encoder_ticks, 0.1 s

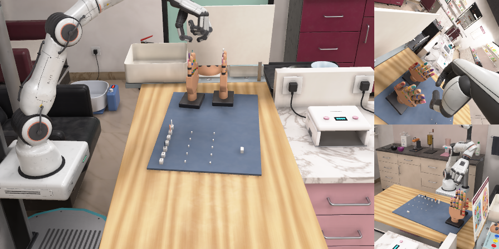R joints -42 23 55 -60 94 6, 619 357 281, 2 -21 -98, 100 6 1, 4, tips 24 49 154, 25 86 157, 8 62 105, -14 57 94, -30 55 84. Torso joints 334. Base. Camera 724 -1218 823, -8 86 -50, 100 8 -2
1568,2310,2668,1369,3118,2115,4,24,49,154,25,86,157,8,62,105,-14,57,94,-30,55,84,334,0,0,2048

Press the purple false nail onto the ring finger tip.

1585,2281,2738,1414,3063,2257,3,24,49,154,25,85,157,8,62,105,-14,58,93,-30,56,84,334,0,0,2048
